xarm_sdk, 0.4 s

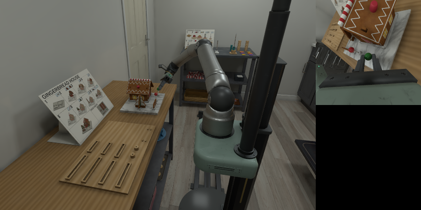R 421 -431 77, 41 67 -62, 46 -73 -50, 21. Base. Camera 141 827 620, 20 -86 -47, -98 -22 -2
arm.set_servo_cartesian([421.0, -431.5, 76.6, -141.1, -37.6, 5.9])
arm.set_gripper_position(165)
base.move(0.0, 0.0, 0.0)

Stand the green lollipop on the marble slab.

arm.set_servo_cartesian([421.0, -431.5, 75.6, -141.1, -37.5, 5.9])
arm.set_gripper_position(312)
base.move(0.0, -0.1, 0.0)
